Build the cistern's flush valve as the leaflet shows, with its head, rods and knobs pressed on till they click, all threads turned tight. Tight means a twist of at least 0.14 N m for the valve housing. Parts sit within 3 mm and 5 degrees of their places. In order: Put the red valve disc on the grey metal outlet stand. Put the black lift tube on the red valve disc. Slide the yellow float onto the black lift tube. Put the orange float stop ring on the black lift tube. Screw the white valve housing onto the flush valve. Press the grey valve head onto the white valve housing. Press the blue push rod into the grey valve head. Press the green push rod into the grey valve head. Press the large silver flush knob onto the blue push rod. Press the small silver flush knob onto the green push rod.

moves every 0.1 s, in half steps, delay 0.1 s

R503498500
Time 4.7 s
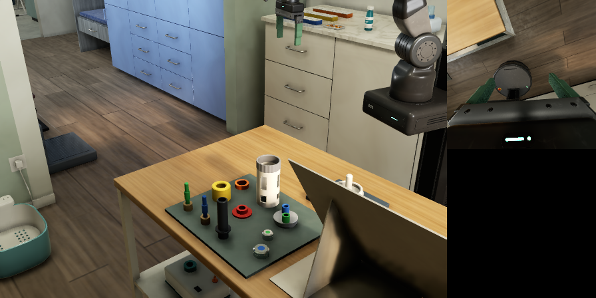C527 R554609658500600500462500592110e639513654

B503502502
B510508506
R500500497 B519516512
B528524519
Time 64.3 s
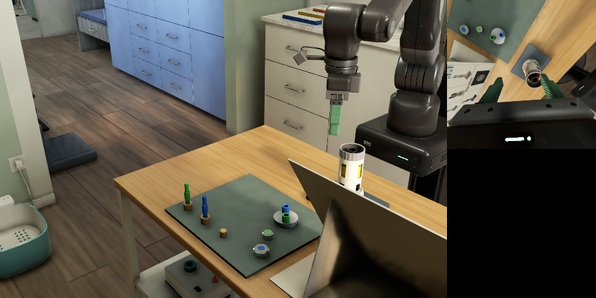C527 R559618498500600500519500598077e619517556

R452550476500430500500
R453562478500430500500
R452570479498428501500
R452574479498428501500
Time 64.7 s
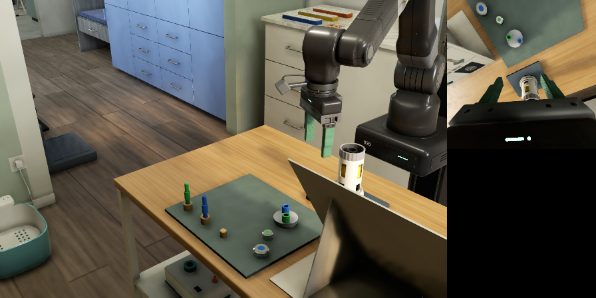C527 R549630492500600500468500595077e610524546

R454576479498430501500
R456574478500434500500
R457570480500438500500
R462562483498444501500
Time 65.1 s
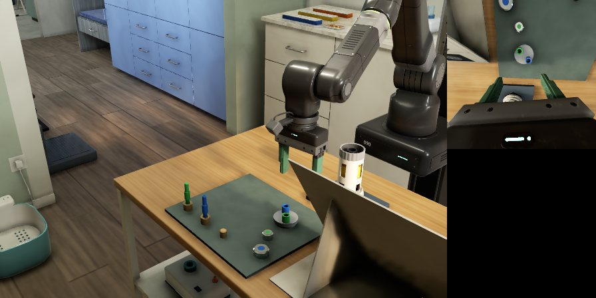C527 R539647487501600501426500567077e599534536

R470550487498454501500
R480532493498468501500
R486520495498480501500
R494508499501490502500
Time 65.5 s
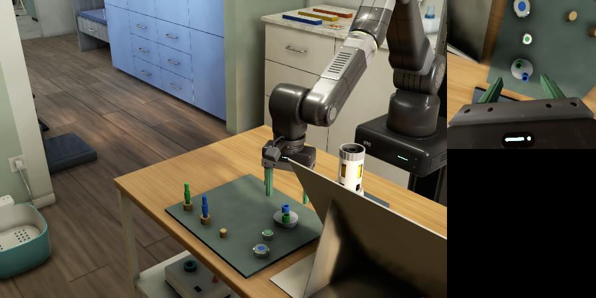C527 R533656484500600500409500541077e592543530

hold
hold
R501498502
R501500502
R501506502497500500500
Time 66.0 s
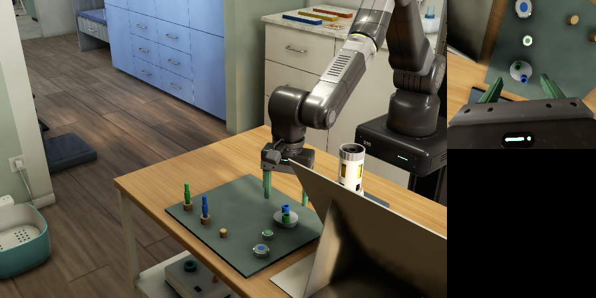C527 R532657484500600501408500539077e592544530

R501512502
R501524502
R501536502
R501542502
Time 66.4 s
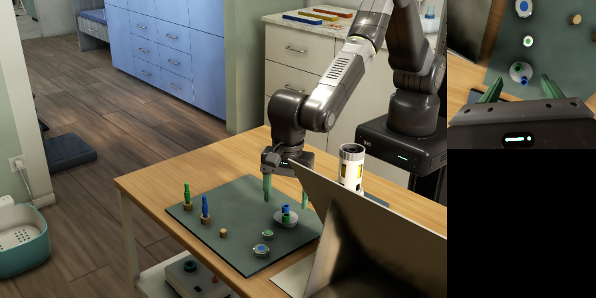C527 R532660484500600499408500539077e591545529

R501540502
R501532502
R501522502
hold
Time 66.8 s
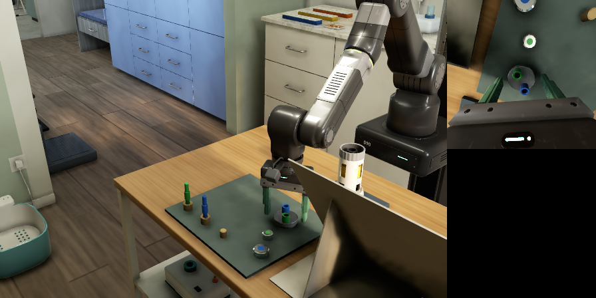C527 R532669484500600500408500539077e589549526

hold
R501498502500500500470
hold
hold
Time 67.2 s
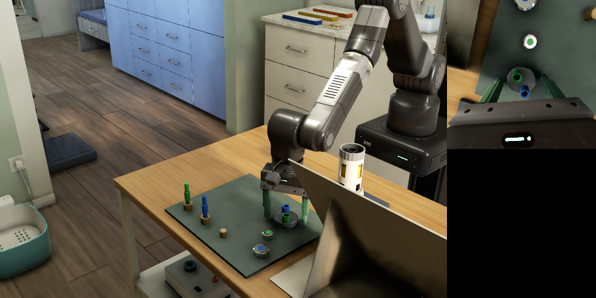C527 R532670484500600500408500539077e588550526

hold
hold
hold
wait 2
R505490504500506500500
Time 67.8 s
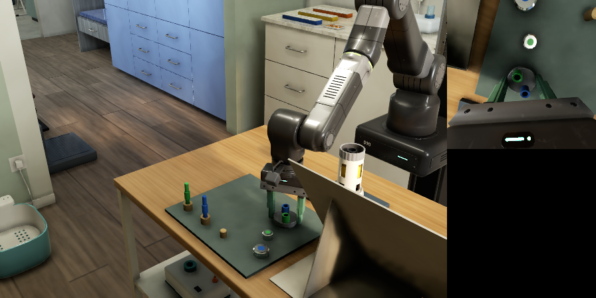C527 R532670484500600500408500539056e588550526

R509480506500514500500
R517464510500526500500
R525450514500538500500
R532436516500550500500
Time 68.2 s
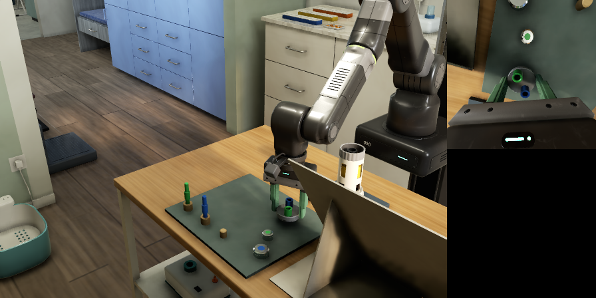C527 R535665485500600500414500552056e590547527

R536426518500556500500
R538420521500562500500
R540416523500566500500
R542416523500568497500
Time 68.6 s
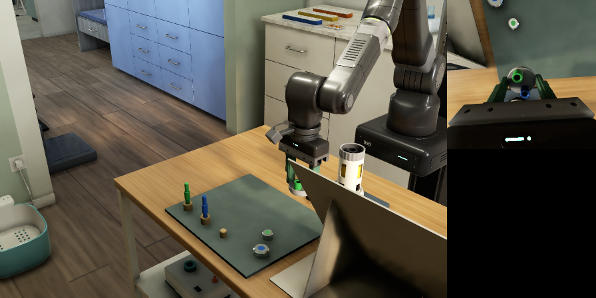C527 R542649489499600499444500583056e599536535

R541420522500568497500
R541430522500568500500
R542440523500568500500
R542454523500568500500
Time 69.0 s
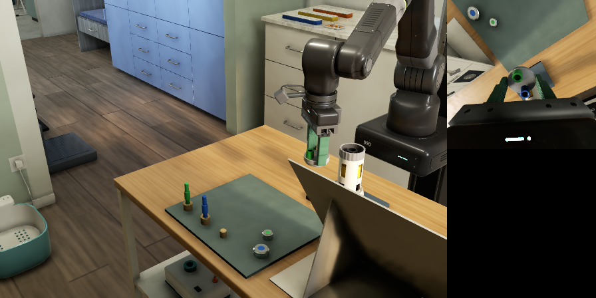C527 R551633493499600499491500600056e608526545

R541470522500568497500
R541484522500568497500
R541494522500568500500
R541498522500568500500
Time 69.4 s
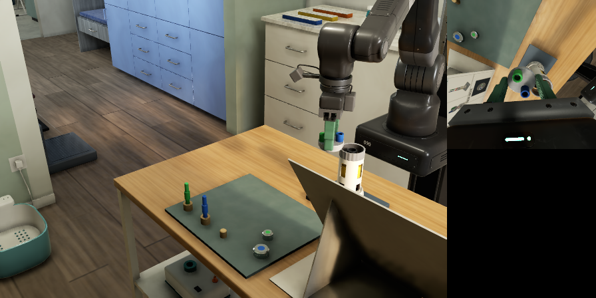C527 R560628498500600500541500591056e616520552

R541498522500568500500
R541500522500564500500
R538502521500560500500
R533504518500554500500
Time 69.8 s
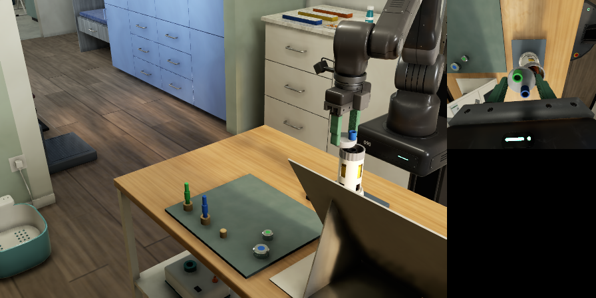C527 R568628502500600500579500561056e621517556

R528506514500544500500
R520506510500532500500
R512504509499520498500
R505502504499510498500
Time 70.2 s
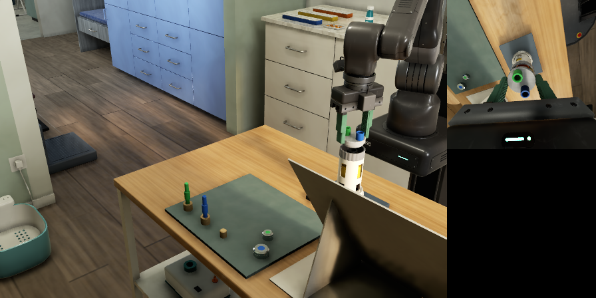C527 R573629505500600500593500535056e624515559

hold
hold
hold
R501500502
R501504502
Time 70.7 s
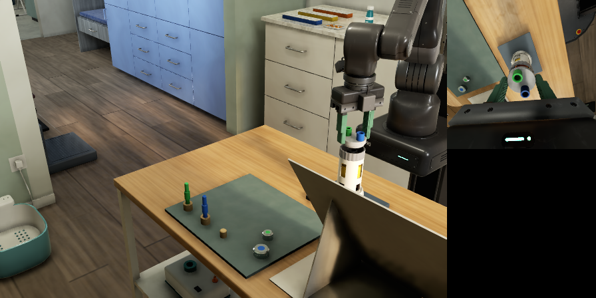C527 R574630505500600499594500533056e624515559

R500508503501498502500
R498510504
R500512503
R501510502
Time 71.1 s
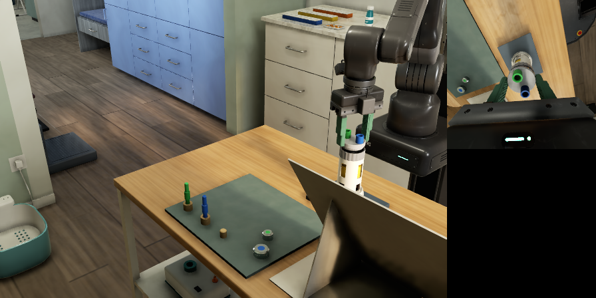C527 R573632505500600500594500534056e624516558

R503506500
R503504498
R502508499
R501514502
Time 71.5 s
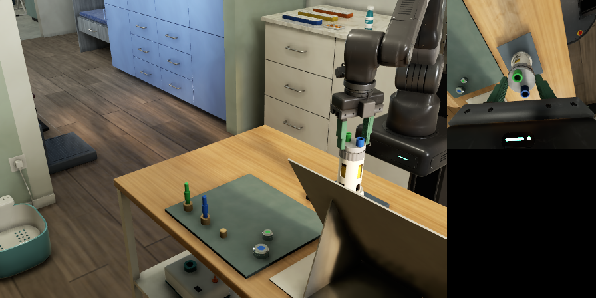C527 R574633505500600500594500534056e623516557

R500518503
R500524503
R500528503
R501530502
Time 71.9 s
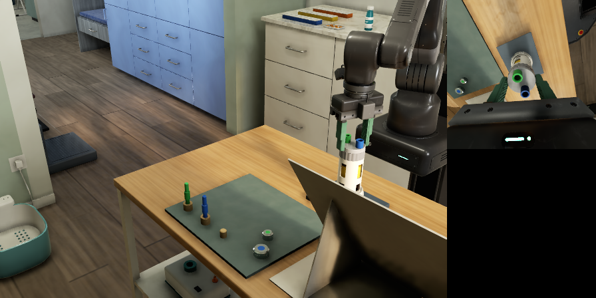C527 R574634505500600500594500534056e623516556

hold
R501528502
R501520502
R501510502
R501502502
R501496502
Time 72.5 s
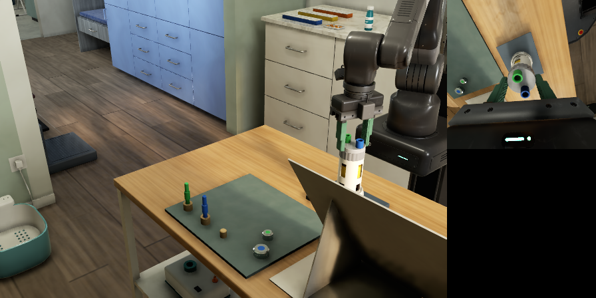C527 R574634505500600500594500534056e623517557

hold
hold
R501496502500500500517
R501498502
hold
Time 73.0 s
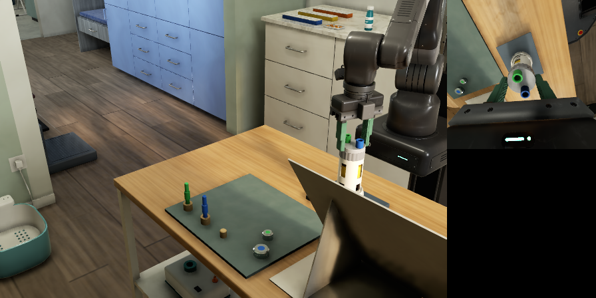C527 R574634505500600500594500534056e623517557

hold
hold
R500500503
hold
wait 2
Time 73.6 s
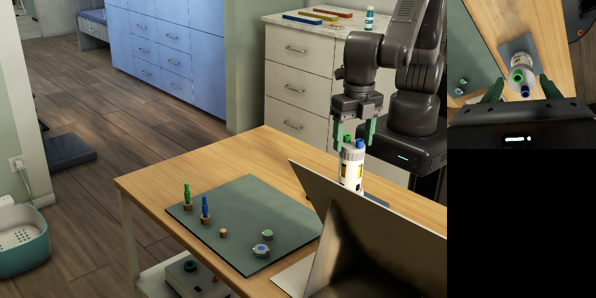C527 R574634505500600500594500534073e623516557

R501488502
R498476501
R489460498500494500500
R475448496500486500500
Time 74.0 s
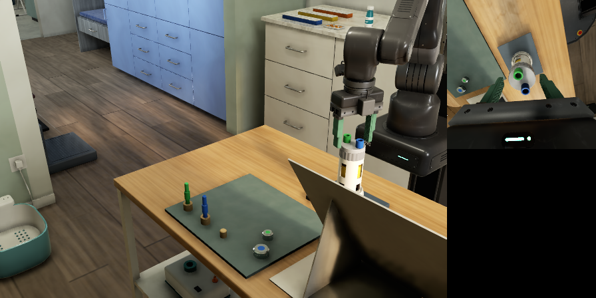C527 R573631505500600500594500534073e623516558

R451444492500474500500
R429452488500462500460
R407472482500448500500
R392490479500440500500
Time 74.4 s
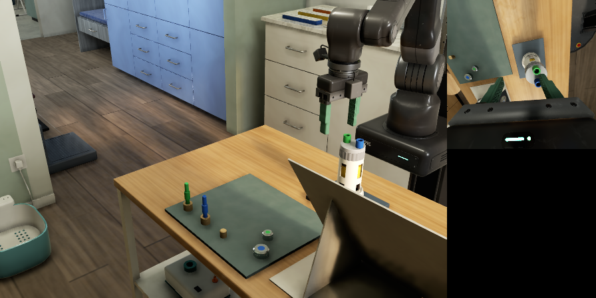C527 R561620502500600500584500555073e621516559

R380510477500434500500
R375524476500432500500
R372536476498430501500
R372546473498430501500
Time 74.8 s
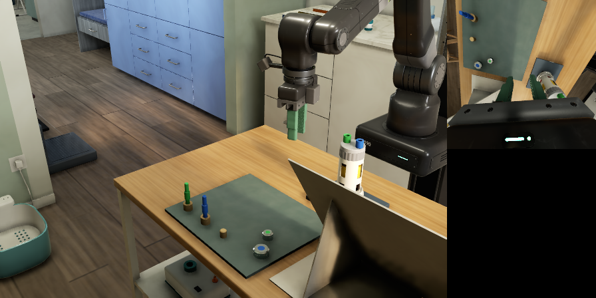C527 R535623497501600500548500588033e605525548

R374554475500428503500
R375558476500430503500
R378560477500432503500
R386558478498436501500
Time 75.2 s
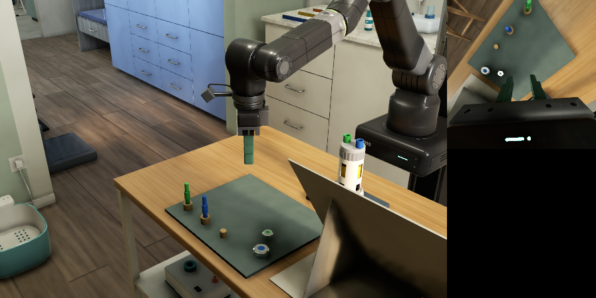C527 R508635491500600500498500600033e585543538

R402550479498444501500
R418542484500454503500
R443530488500468503500
R465518494498480501500
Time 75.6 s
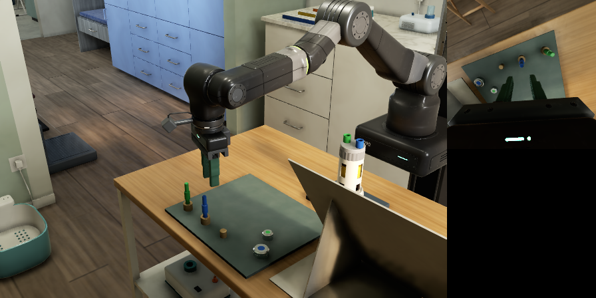C527 R488646487500600500460500592033e569566531

R485506496498490501500
hold
hold
hold
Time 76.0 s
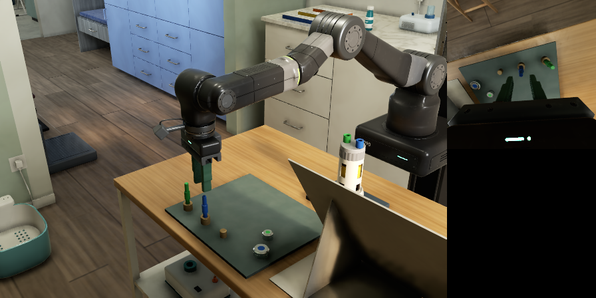C527 R484647486500600500455500589033e565573529

R501498502
hold
R501500502
R503504500
R503516500
R503528500
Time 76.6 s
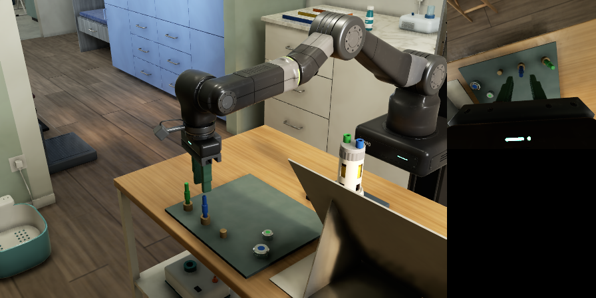C527 R484648486500600500455500589033e565573529

R503540500
R504548502
R504548502
R503544500
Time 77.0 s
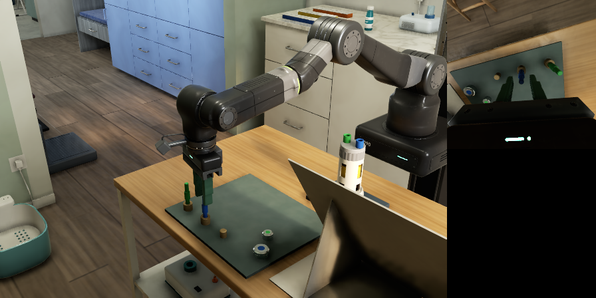C527 R485657486500600500455500589033e564576529

R503538500
R501528502
R501512502
hold
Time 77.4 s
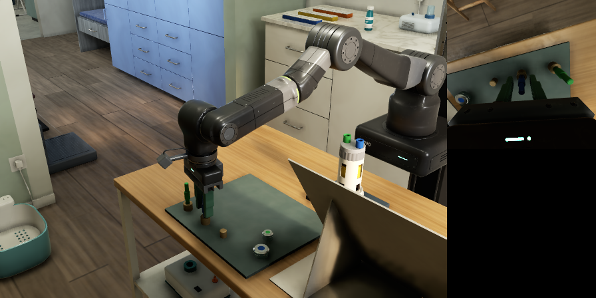C527 R485665486500600500455500589033e563579528

hold
R501498502500500500473
hold
hold
hold
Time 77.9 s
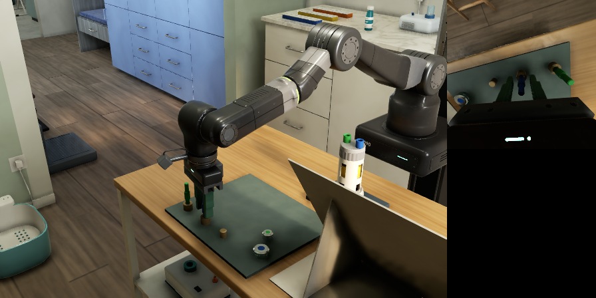C527 R485665486500600500455500589025e563579528

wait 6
R503498500
hold
hold
hold
R503492500
R503484500
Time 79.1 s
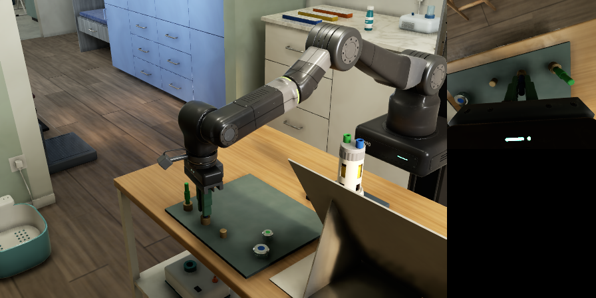C527 R485665486500600500455500589013e563579528

R503472500
R504462502
R512452503500494500500
R524444505500488500500
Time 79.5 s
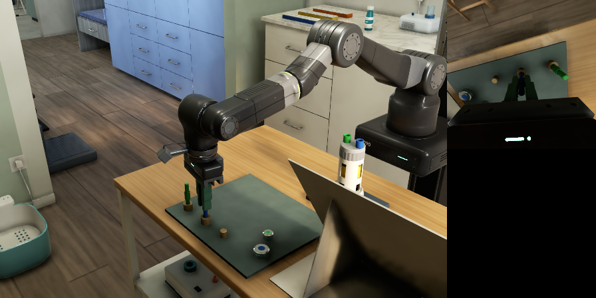C527 R485660486500600500455500589013e564576528

R546438508500478500500
R566434511502468499500
R585432514502458499500
R599434516500452500500
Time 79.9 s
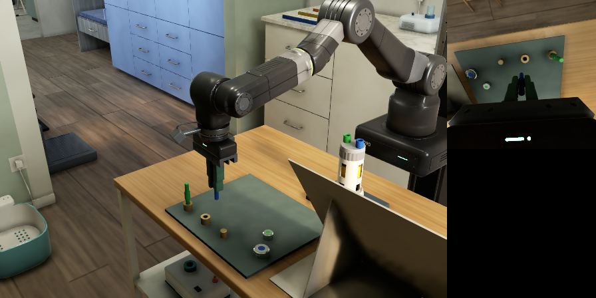C527 R494648487500600500441500581013e572562531

R609434518500448500500
R614434519502444499500
R614434519502442499500
R616436518502442499500
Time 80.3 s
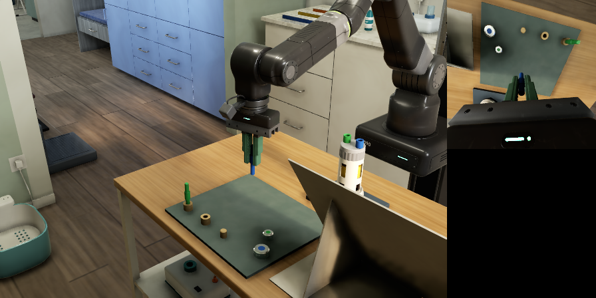C527 R516634491499600500415500553013e588540538

R616438518500442500500
R616442518500444497500
R614450519500444497500
R614460519502442499500
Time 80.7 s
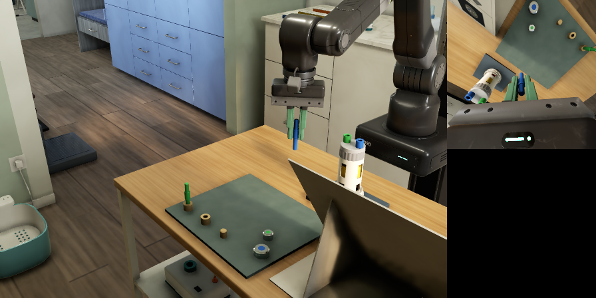C527 R541621495499600500401499513013e607524548

R612472519500444500500
R603482518500448500500
R588492514502456499500
R574496512500464497500
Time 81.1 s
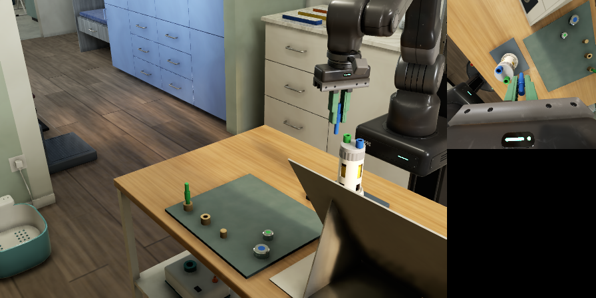C527 R564615499499600500404499472013e622516559

R553500508500474497500
R533500508500484500500
R515498504500492500500
hold
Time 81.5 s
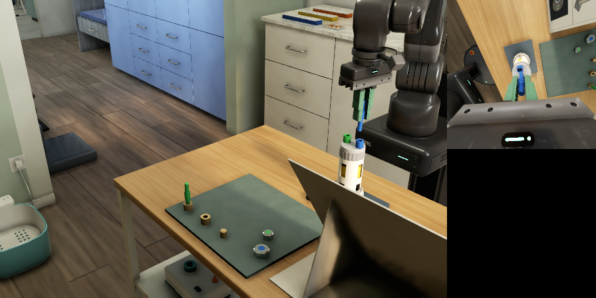C527 R576614501500600500412500453013e629513564

hold
hold
R501500502
hold
hold
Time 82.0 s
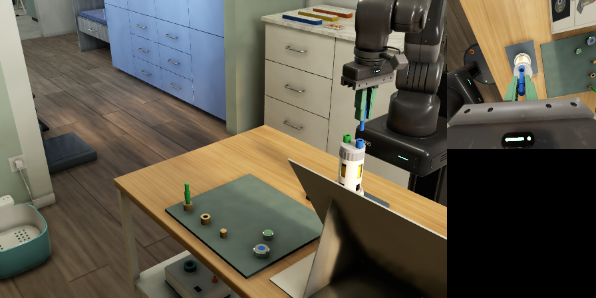C527 R577614501500600500412500452013e629513564

R500500503
hold
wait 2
R501504502
R501510502
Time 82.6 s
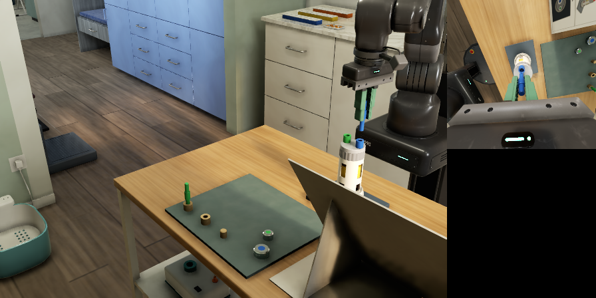C527 R577615501500600500412500452013e629513564

R501516502
R500520500
R500520500
R501518502
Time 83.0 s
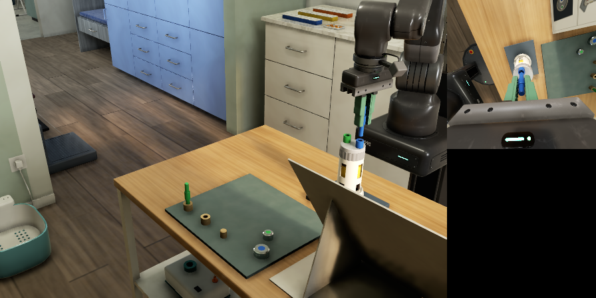C527 R577619501500600500412500452013e628514563

R501516502
R501516502
R500518503
R501522502
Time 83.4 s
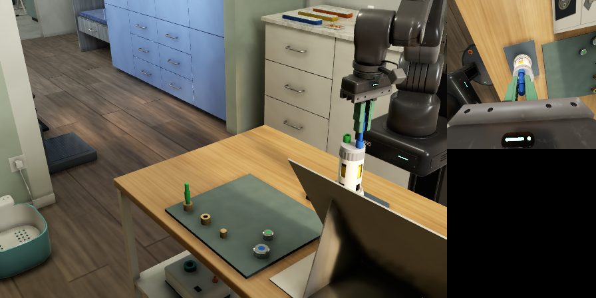C527 R577622501500600500412500452013e627514561

R501520502
R501520502
R501522502
R501524502
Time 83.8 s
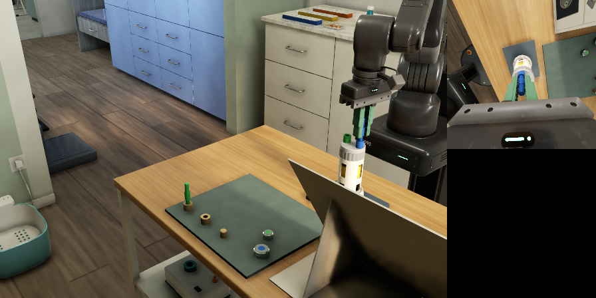C527 R577625501500600500412499452013e626515560

hold
hold
R501516502
R501510502
R501502502
